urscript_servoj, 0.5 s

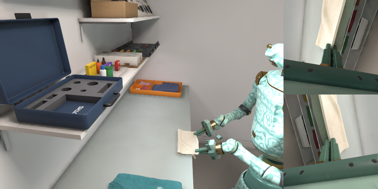R joints 13 26 -45 110 -4 -43 -26, 490 -70 817, 83 38 -41, 45 -1 89, 4. L joints 12 30 -43 115 -6 -55 -17, 487 126 822, 87 -21 -46, -47 0 -88, 3. Torso joints 316. Base. Camera 614 1161 1606, 19 -90 -38, -98 -21 0
servoj([0.2322, 0.4483, -0.7831, 1.9139, -0.0716, -0.7471, -0.4554]) # right
rq_move(247) # right
servoj([0.2008, 0.5212, -0.7588, 2.0040, -0.1075, -0.9615, -0.2997]) # left
rq_move(248) # left
set_torso([0.316])
set_base([0.000, 0.000, 0.0000])

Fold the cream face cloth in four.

servoj([0.2188, 0.4644, -0.7768, 1.9265, -0.0753, -0.7397, -0.4523]) # right
rq_move(242) # right
servoj([0.1950, 0.5103, -0.7627, 2.0033, -0.1211, -0.9655, -0.2979]) # left
